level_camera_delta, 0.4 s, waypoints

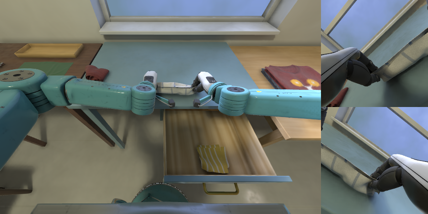R 157 373 379, -17 88 44, 0 -44 90, 0, tips 13 40 125, 22 48 125, 2 48 125. L -33 372 380, 0 90 44, 0 44 -90, 0, tips 11 -40 124, 21 -47 125, 4 -48 124. Base. Head 0 54. Camera 1210, 0 81 58, 100 0 0

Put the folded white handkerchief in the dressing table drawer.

R500526476518500500500t506534484i496480490m503490494 L501526475517500500500t508470485i497521489m501509495 E501500
